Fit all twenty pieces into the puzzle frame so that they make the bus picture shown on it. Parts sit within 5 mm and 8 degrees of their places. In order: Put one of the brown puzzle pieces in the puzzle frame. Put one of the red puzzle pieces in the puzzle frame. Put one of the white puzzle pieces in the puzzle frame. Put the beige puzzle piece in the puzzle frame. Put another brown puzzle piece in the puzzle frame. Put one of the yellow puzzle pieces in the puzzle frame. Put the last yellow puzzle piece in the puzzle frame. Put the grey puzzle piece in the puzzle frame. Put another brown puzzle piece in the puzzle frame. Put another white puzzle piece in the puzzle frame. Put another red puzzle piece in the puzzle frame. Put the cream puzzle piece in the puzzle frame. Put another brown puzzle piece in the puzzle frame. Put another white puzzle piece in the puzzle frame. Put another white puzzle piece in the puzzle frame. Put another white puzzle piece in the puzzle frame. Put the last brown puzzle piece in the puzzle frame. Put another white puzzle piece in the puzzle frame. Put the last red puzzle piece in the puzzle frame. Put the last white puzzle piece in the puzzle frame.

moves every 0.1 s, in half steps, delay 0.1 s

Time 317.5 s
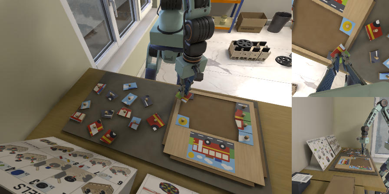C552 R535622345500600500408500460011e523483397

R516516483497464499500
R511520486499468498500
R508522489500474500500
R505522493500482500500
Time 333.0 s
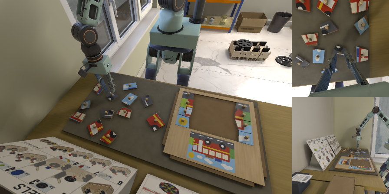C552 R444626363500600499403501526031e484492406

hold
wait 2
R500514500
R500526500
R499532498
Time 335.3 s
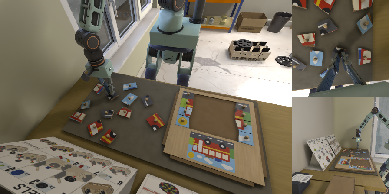C552 R445628363500600499403500525011e484493405

R539466493500494500500
R556472491500494500500
R574480487500494500500
R587488483500492500500
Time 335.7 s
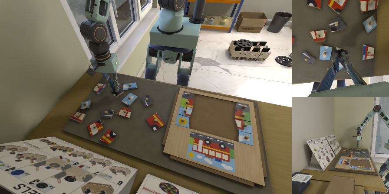C552 R459623360500600499402500521011e492487407

R598494482501492497500
R602496482501494497500
R604498481500494500500
R603500479500492500500
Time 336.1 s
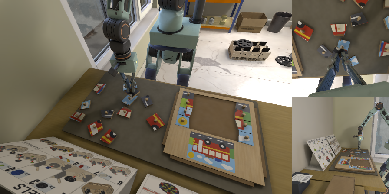C552 R481622356500600499401500515011e503483405

R604500481499492498500
R603500479499494498500
R604500481501494497500
R606498480502494499500
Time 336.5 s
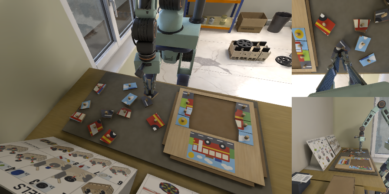C552 R501622352500600499401500511011e513481403

R604498481500492500500
R605500483499492498500e535500490
R602500482499494498500e532502487
R604500481499494498500
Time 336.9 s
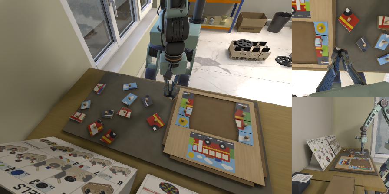C552 R527622348500600499400500505011e522481400

R604500481499492498500
R604500481500492500500
R604498481500494500500
R604500481499494498500
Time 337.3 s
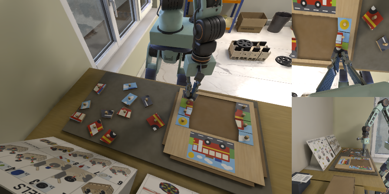C552 R550622343500600499400500500011e532483396

R604500481501492497500
R602500482501492497500
R600504483499494498500
R592508483498494501500
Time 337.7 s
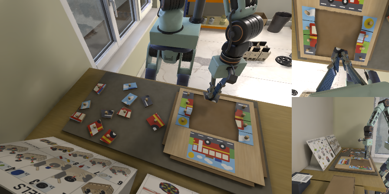C552 R570622340500600500400500495011e542487392

R579514484500494500500
R563520488499494498500
R543524493499494498500
R529524495499496498500
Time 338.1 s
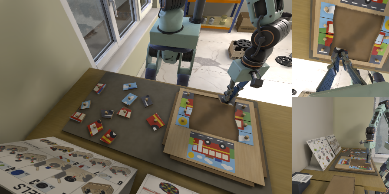C552 R585627337500600500401500490011e550493387

R513518496
R502512499
R498506501
hold
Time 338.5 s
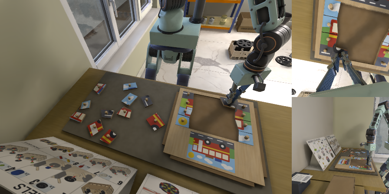C552 R586629337501600499401501489011e552495385

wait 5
R500502500
R500506500
R500510500500498500500
R500512500
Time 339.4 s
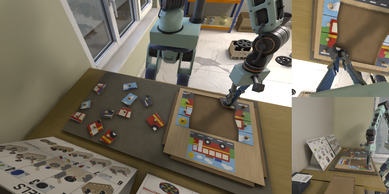C552 R586630337501600499401500489011e552495385

R500512500
R503508501
R508504503500500500520
hold
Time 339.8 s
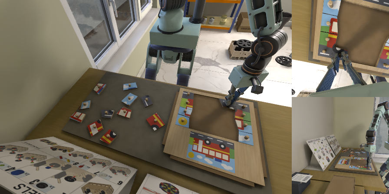C552 R587632337500600499401500489011e553496384

hold
hold
hold
hold
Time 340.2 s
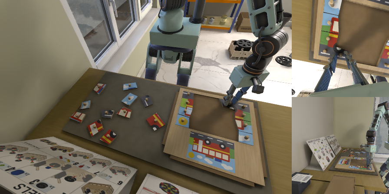C552 R587632337501600499401501489031e553496384

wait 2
R500490500
R498478501500502500500
R491470504500506500500
R479468508500512500500
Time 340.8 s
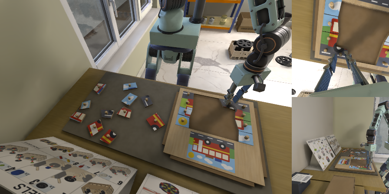C552 R586628337501600499400501491031e552494386

R463470511500522500500
R450476515500532500500
R435482522500534500500
R419488526500534500500
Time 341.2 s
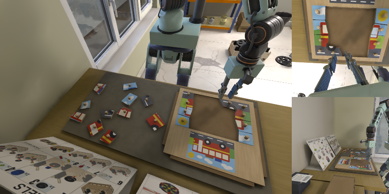C552 R576623341501600499401501512031e547487393

R410494530502536499500
R406500532503536501500
R406502532501534502500
R405500533501534502500
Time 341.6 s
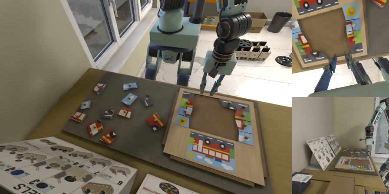C552 R555622348501600499408501538031e539482399

R406500532500532500500
R404502531500534500500
R406500532503534501500
R406500532503534501500
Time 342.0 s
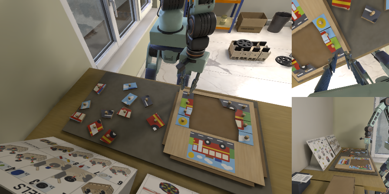C552 R534622355501600499420501561031e531479404

R405502532501534502500
R404500531500534500500
R406500530500534500500
R405502533501534502500
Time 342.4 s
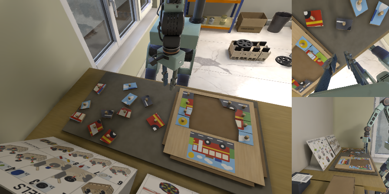C552 R511623363501600499442502581031e523477407

R405502532501534502500
R406500532501534502500
R405500532501534502500
R406500532500534500500
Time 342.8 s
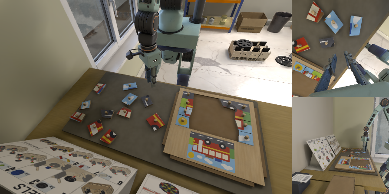C552 R490623370501600499465502594031e516478409

R410500530502534499500
R415502527503534501500
R429506523501534502500
R443510521501532502500
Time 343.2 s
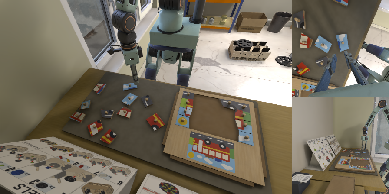C552 R475623375501600499487501599031e508479409

R458512514501526502500
R475514508501518502500
R488510503
R496506502498502501500
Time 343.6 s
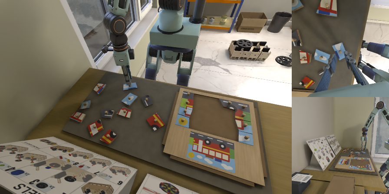C552 R468626378501600500502500600031e505481406

hold
hold
hold
hold
hold
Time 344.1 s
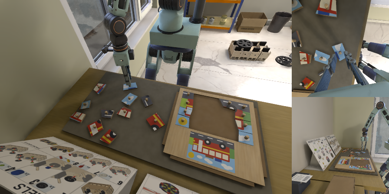C552 R468626378500600499502501600031e504481407

R501512497
R501526497
R501532497
R500530500
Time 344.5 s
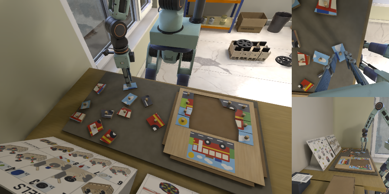C552 R468631377500600499502501600031e502484404

R500522500
R500512500
hold
hold
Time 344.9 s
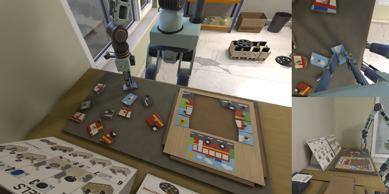C552 R468634377500600499502501600031e500486402

R500500500500500500469
hold
hold
hold
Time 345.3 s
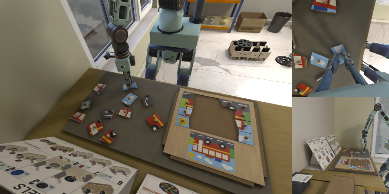C552 R468634377500600499502501600011e500486402

hold
hold
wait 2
R500488500
R502476499
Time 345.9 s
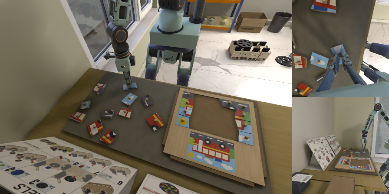C552 R468634377500600499502501600010e500485402

R507466497500494500500
R512464492500486500500
R518468487500476500500
R528474480502466499500
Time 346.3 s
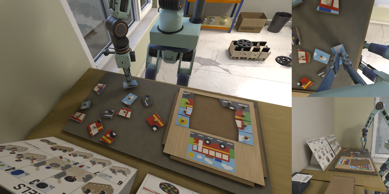C552 R470626376500600499494502600010e505481407

R539480470500462500500
R546486467500464500500
R552494464500464500500
R552498460500464500500
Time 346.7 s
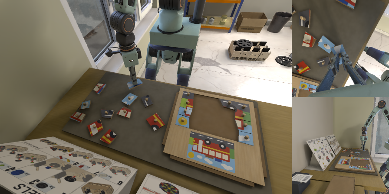C552 R480622369500600499464501593010e510479407

R553498459500464500500
R554500461500464500500
R555500462497462499500
R554500461497462499500
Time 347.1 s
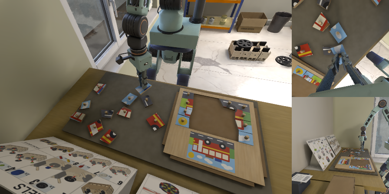C552 R491622361500600500442500581010e514480404

R554498461500464500500
R556500460500464500500
R554500461500464500500
R554500461499464498500
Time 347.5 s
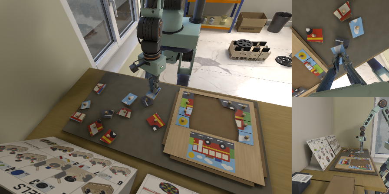C552 R503622352500600499421501562010e518481401

R552500461499464498500
R554500461498464501500
R554498461498464501500
R552498461500464500500
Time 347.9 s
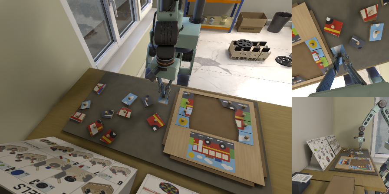C552 R515622343500600499407501537010e521483397

R552500461499464498500
R554500461499462498500
R555498462498464501500
R554500461498464501500
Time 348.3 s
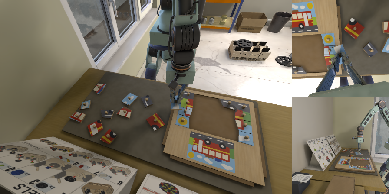C552 R526622335501600499400501510010e524486392

R552500461500464500500
R552500461500464500500
R554500461498464501500
R554500461497464499500
